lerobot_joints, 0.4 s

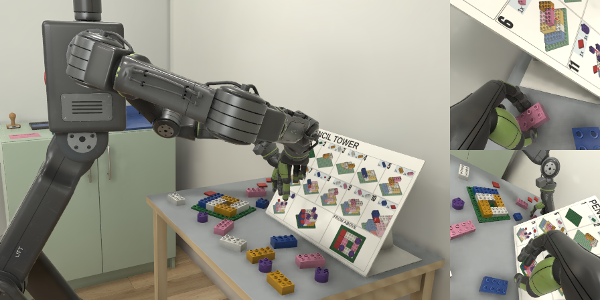R joints 73 43 -91 89 100 -45 -39, 499 -123 139, 0 0 -100, 27 96 0, 19, tips 15 30 124, 24 64 125, 6 63 125, -9 40 66, -21 39 59. L joints 39 17 -34 59 38 -51 -10, 617 159 24, 0 1 -100, -90 44 0, 35, tips 15 -22 124, 23 -72 125, 6 -72 125, -10 -40 66, -21 -39 59. Torso joints 472. Base. Camera 68 -1175 549, 24 94 -26, 97 -24 3
{"right_j1.pos": 72.5, "right_j2.pos": 43.3, "right_j3.pos": -90.8, "right_j4.pos": 88.8, "right_j5.pos": 100.2, "right_j6.pos": -45.4, "right_j7.pos": -39.2, "right_grip.pos": 20, "right_thumb_x.pos": 14.9, "right_thumb_y.pos": 29.7, "right_thumb_z.pos": 124.2, "right_index_x.pos": 23.6, "right_index_y.pos": 63.6, "right_index_z.pos": 125.4, "right_middle_x.pos": 6.1, "right_middle_y.pos": 63.3, "right_middle_z.pos": 125.1, "right_ring_x.pos": -9.5, "right_ring_y.pos": 39.8, "right_ring_z.pos": 65.6, "right_little_x.pos": -20.9, "right_little_y.pos": 38.9, "right_little_z.pos": 59.3, "left_j1.pos": 39.0, "left_j2.pos": 16.7, "left_j3.pos": -34.4, "left_j4.pos": 59.0, "left_j5.pos": 38.5, "left_j6.pos": -50.6, "left_j7.pos": -10.2, "left_grip.pos": 37, "left_thumb_x.pos": 15.0, "left_thumb_y.pos": -22.3, "left_thumb_z.pos": 123.8, "left_index_x.pos": 23.5, "left_index_y.pos": -72.5, "left_index_z.pos": 125.0, "left_middle_x.pos": 6.1, "left_middle_y.pos": -72.4, "left_middle_z.pos": 124.9, "left_ring_x.pos": -9.8, "left_ring_y.pos": -40.1, "left_ring_z.pos": 66.3, "left_little_x.pos": -21.0, "left_little_y.pos": -39.2, "left_little_z.pos": 59.4, "t1.pos": 471.9, "forward.pos": 0.0, "left.pos": 0.0, "turn_left.pos": 0.0}

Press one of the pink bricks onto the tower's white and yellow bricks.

{"right_j1.pos": 72.5, "right_j2.pos": 43.3, "right_j3.pos": -90.8, "right_j4.pos": 88.7, "right_j5.pos": 100.2, "right_j6.pos": -45.4, "right_j7.pos": -39.2, "right_grip.pos": 20, "right_thumb_x.pos": 15.1, "right_thumb_y.pos": 29.3, "right_thumb_z.pos": 124.0, "right_index_x.pos": 23.8, "right_index_y.pos": 63.9, "right_index_z.pos": 125.0, "right_middle_x.pos": 6.0, "right_middle_y.pos": 63.4, "right_middle_z.pos": 125.1, "right_ring_x.pos": -9.5, "right_ring_y.pos": 39.8, "right_ring_z.pos": 64.8, "right_little_x.pos": -21.5, "right_little_y.pos": 39.1, "right_little_z.pos": 58.9, "left_j1.pos": 39.0, "left_j2.pos": 16.5, "left_j3.pos": -34.4, "left_j4.pos": 58.2, "left_j5.pos": 38.5, "left_j6.pos": -49.9, "left_j7.pos": -10.6, "left_grip.pos": 25, "left_thumb_x.pos": 15.2, "left_thumb_y.pos": -27.9, "left_thumb_z.pos": 124.4, "left_index_x.pos": 23.5, "left_index_y.pos": -66.0, "left_index_z.pos": 125.0, "left_middle_x.pos": 6.1, "left_middle_y.pos": -64.8, "left_middle_z.pos": 125.3, "left_ring_x.pos": -9.8, "left_ring_y.pos": -40.2, "left_ring_z.pos": 66.8, "left_little_x.pos": -20.7, "left_little_y.pos": -39.2, "left_little_z.pos": 59.6, "t1.pos": 471.9, "forward.pos": 0.0, "left.pos": 0.0, "turn_left.pos": 0.0}
